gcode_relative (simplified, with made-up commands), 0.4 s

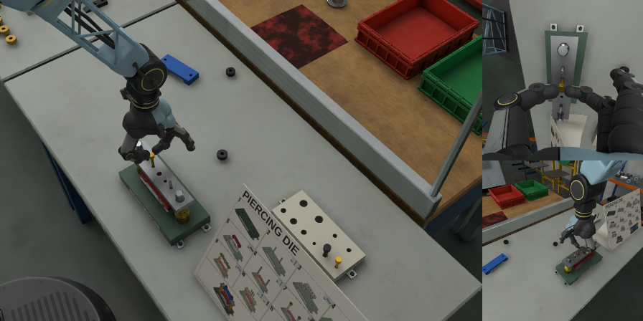R 554 24 1019, -6 -2 -100, 98 20 -7, 7, tips 0 -18 158, 30 95 176, 0 13 160, -30 95 176. Base. Camera 389 -820 2118, 26 54 -80, 90 -43 0

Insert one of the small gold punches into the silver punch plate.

G91 G1 X-0.3 Y0.1 Z-26.2 A0.0 B0.0 C0.0 S0.0
